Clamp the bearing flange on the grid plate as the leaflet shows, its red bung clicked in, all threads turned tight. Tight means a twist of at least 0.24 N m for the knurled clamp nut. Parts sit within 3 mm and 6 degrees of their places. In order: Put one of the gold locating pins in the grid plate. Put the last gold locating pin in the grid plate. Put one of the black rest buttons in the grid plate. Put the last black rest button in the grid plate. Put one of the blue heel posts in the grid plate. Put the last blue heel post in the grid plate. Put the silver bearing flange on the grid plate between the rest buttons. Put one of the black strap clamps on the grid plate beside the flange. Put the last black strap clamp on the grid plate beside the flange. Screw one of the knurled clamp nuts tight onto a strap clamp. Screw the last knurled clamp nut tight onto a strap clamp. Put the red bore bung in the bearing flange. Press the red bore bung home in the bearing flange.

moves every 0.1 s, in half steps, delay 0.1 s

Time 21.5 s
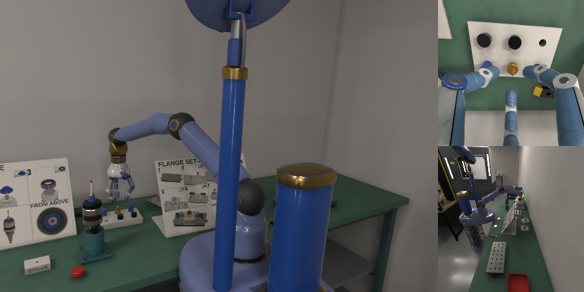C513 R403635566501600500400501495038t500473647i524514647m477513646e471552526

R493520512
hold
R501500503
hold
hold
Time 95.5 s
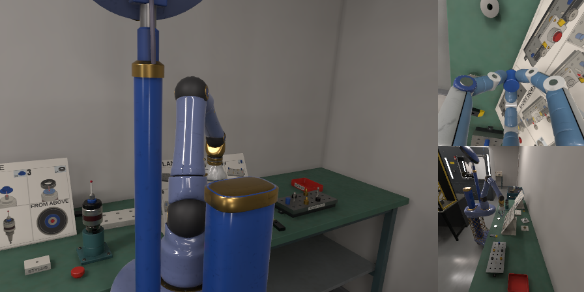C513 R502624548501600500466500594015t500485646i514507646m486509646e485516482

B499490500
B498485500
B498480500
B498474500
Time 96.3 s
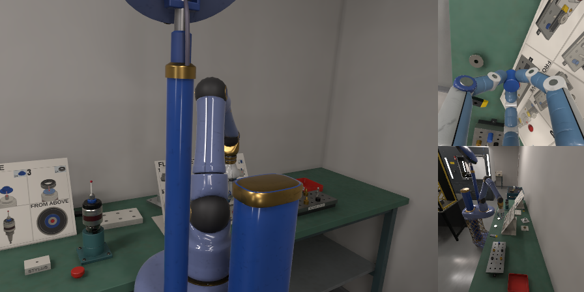C513 R520624558501600500466500594015t500485646i514507646m486509646e504516492

R500500500 B496454500
B496452500
B496450500
B496448500
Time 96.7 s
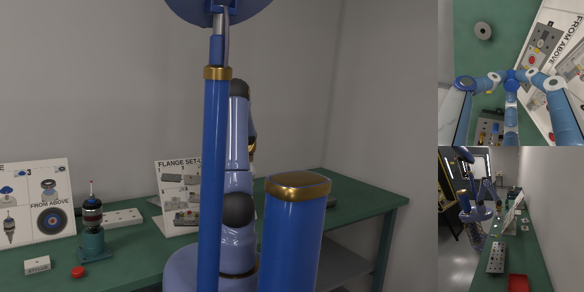C513 R538624567501600500466500594015t500485646i514507646m486509646e523516503

B495447500
B495447500
B496447500
B496448500
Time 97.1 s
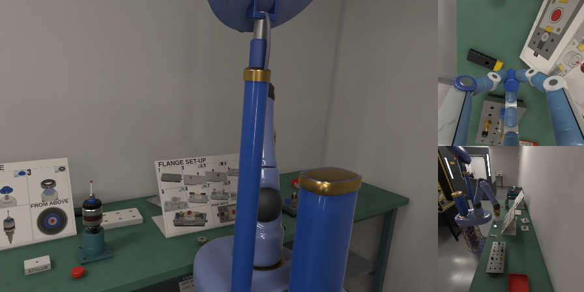C513 R559624579501600500466500594015t500485646i514507646m486509646e543516514

B495448500
B495451500
B496453500
B497456500
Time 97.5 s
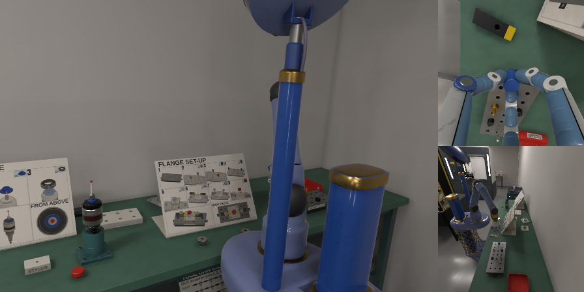C513 R578624589501600500466500594015t500485646i514507646m486509646e563516524

B497458500
B496462500
B497466500
B498471500
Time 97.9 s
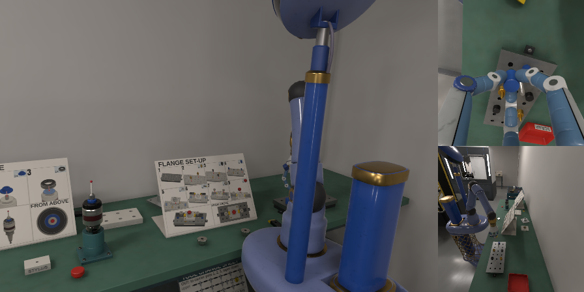C513 R594624598501600500466500594015t500485646i514507646m486509646e578516533

B498476500
B498481500
Ri474486482 B499486500
B499491500
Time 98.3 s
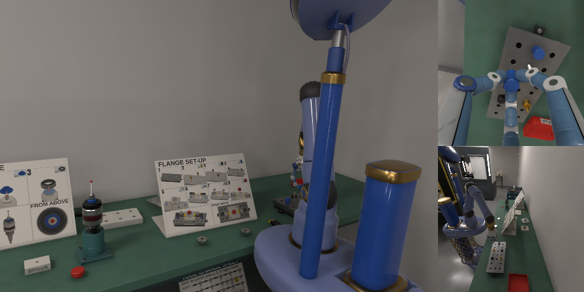C513 R603624603501600500466500594015t500485646i514507646m486509646e586516537

hold
hold
hold
hold
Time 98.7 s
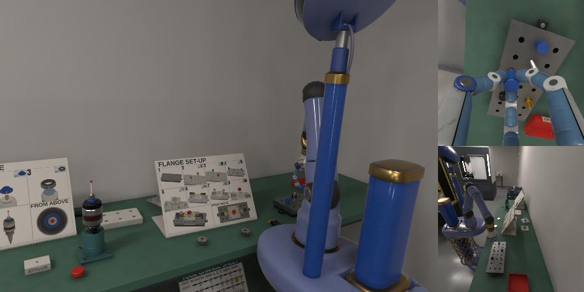C513 R604624603501600500466500594015t500485646i514508646m486509646e586516537

hold
hold
R514498516500502500500
R533496535500506500500
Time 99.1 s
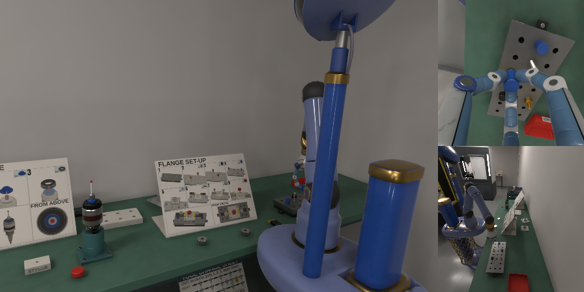C513 R604624604501600500466500594015t500485646i514508646m486509646e587517539

R551494554500508500500
R564494568500510500500
R569494574502512501500
R571494575502512501500
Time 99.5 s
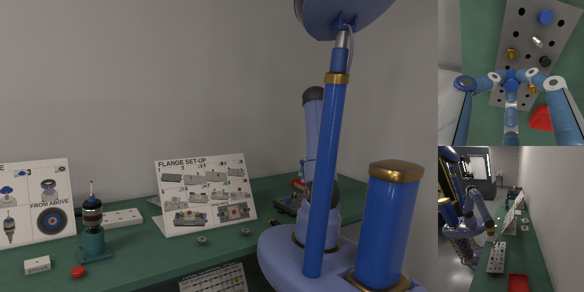C513 R616623617501600499473501596015t500485646i514508646m486509646e591525550

R571494575501512498500
R570494577501512498500
R564498571503512499500
R557508559503512499500
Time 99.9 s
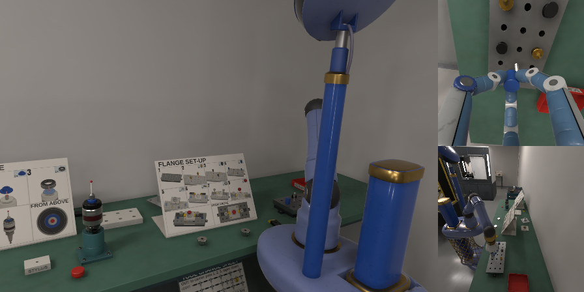C513 R631622633501600499482501598015t500485646i514508646m486509646e600538564

R537534539503512499500
R516560520502510501500
R506558506502508501500
R502542501
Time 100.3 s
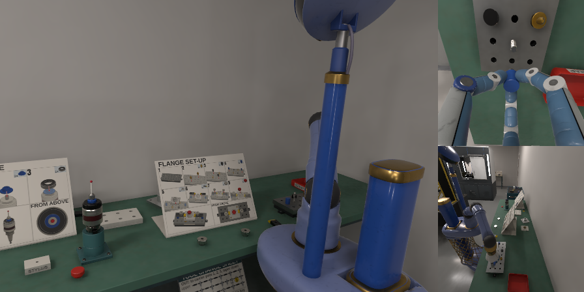C513 R638631641500600499490501600015t500485646i514508646m486509646e604548570

R500522500501502498500
hold
hold
hold
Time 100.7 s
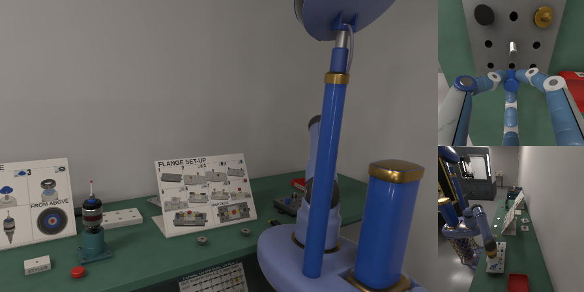C513 R639635641500600500492501600015t500485646i514508646m486509646e604549571

R497510501501500503500
R497520501
R500524500501500503500
R500526500
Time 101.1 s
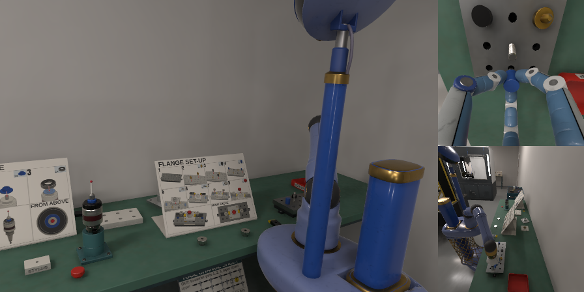C513 R638638641499600500492500600015t500485646i514508646m486509646e605551571

R500524500
R500522500
R500512500
hold
